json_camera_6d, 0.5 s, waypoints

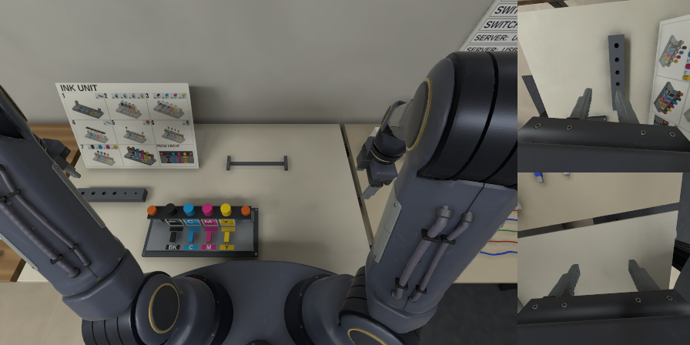R 287 23 653, 0 54 84, -8 84 -54, 80. L -526 26 663, 0 54 84, 18 -83 53, 38. Base. Head 0 57. Camera 1545, 0 -54 -84
{"right": {"position": [0.287, 0.023, 0.653], "rotation": [0.997, 0.065, -0.041, -0.077, 0.838, -0.541], "gripper": 0.080}, "left": {"position": [-0.526, 0.026, 0.663], "rotation": [-0.984, -0.149, 0.094, 0.176, -0.829, 0.530], "gripper": 0.038}, "base": [0.000, 0.000, 0.000], "head": [-0.002, 0.999]}

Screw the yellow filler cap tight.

{"right": {"position": [0.288, 0.023, 0.653], "rotation": [0.997, 0.062, -0.043, -0.075, 0.838, -0.540], "gripper": 0.080}, "left": {"position": [-0.526, 0.026, 0.663], "rotation": [-0.984, -0.149, 0.094, 0.176, -0.829, 0.530], "gripper": 0.038}, "base": [0.000, 0.000, 0.000], "head": [-0.002, 0.999]}
